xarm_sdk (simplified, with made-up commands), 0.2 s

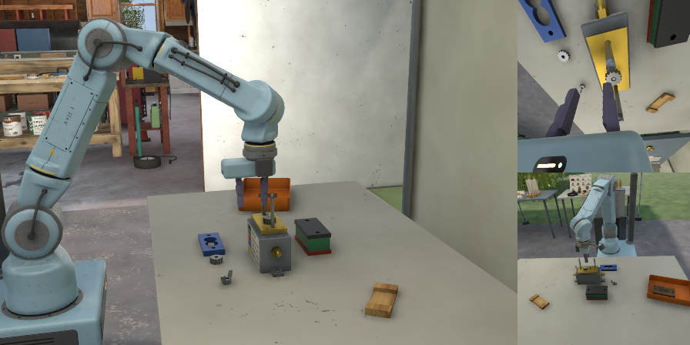R 524 -113 938, 1 1 -100, 100 0 1, 37. Camera 284 -1227 1292, 20 95 -25, 98 -21 -2
arm.set_servo_cartesian([524.3, -113.3, 938.5, 179.5, -0.5, 89.9])
arm.set_gripper_position(436)

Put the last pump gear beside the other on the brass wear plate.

arm.set_servo_cartesian([487.8, -104.5, 913.5, 179.6, -0.5, 89.8])
